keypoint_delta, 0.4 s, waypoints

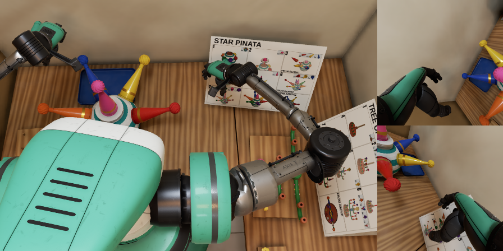R 87 1080 608, 1 100 0, -59 0 81, 70, tips 15 5 125, 23 89 126, 6 89 125, -10 40 66, -21 39 60. L -398 841 588, -40 91 13, -26 2 -96, 70, tips 15 -4 124, 23 -90 125, 6 -90 125, -10 -40 66, -21 -39 59. Base. Camera 1312, 0 92 38, 100 0 0

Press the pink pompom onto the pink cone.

done
